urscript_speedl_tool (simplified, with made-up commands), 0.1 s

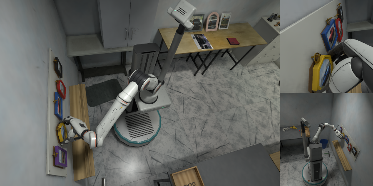R -374 1038 288, -74 65 -20, -26 0 97, 120, tips 21 -3 177, 30 138 178, 6 138 178, -17 135 173, -40 136 151. Base. Camera 1419, 11 85 51, 99 -12 0

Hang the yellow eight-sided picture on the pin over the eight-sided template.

speedl(in_tool([0.000, 0.000, 0.000, 0.00, 0.00, 0.00]), a=5)
rq_move(59)
set_thumb([-0.004, -0.090, 0.005])
set_index([-0.002, 0.058, -0.004])
set_middle([0.001, 0.023, 0.000])
set_ring([0.000, 0.000, 0.000])
set_little([0.000, 0.000, 0.000])
set_base([0.000, 0.000, 0.00])
